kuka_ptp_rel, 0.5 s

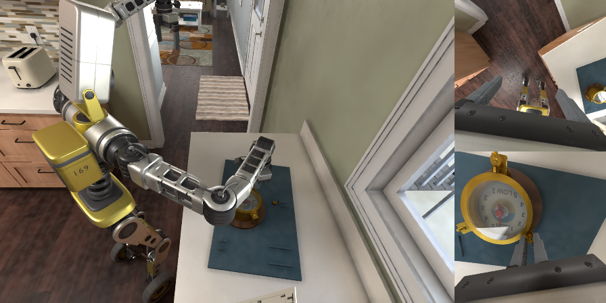R joints 89 81 -91 96 -90 89 -133, 400 -458 99, 0 0 -100, 54 84 0, 13. L joints 141 7 -131 36 -36 115 -157, 487 154 465, 0 0 -100, 0 -100 0, 110. Torso joints 461. Base. Camera -151 -737 846, 56 45 -69, 67 -74 6

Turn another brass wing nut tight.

R: PTP_REL {A1 -2.53, A2 -0.06, A3 2.85, A4 -0.02, A5 -0.33, A6 0.38, A7 58.12}
R: GRIP(6.9)
